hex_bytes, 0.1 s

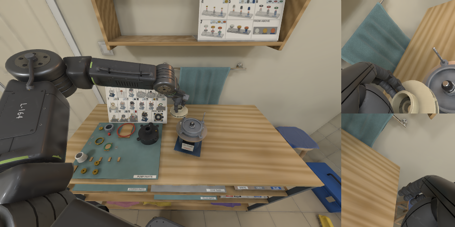R 478 227 146, 0 100 0, 31 0 95, 81, tips 13 -10 103, 18 89 104, 3 90 105, -11 90 102, -24 88 86. L 40 335 411, -1 100 0, -52 0 -86, 33, tips 13 -15 104, 20 -61 105, 6 -61 105, -9 -36 47, -18 -35 42. Base. Head 18 42. Camera 610, 0 67 74, 100 0 0

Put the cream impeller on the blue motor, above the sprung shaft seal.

8048027FF800800800000800800800800800800800800800800800800800800800800800800800800800C5780080080080080080080080080080080080080080080082E8167CA800800
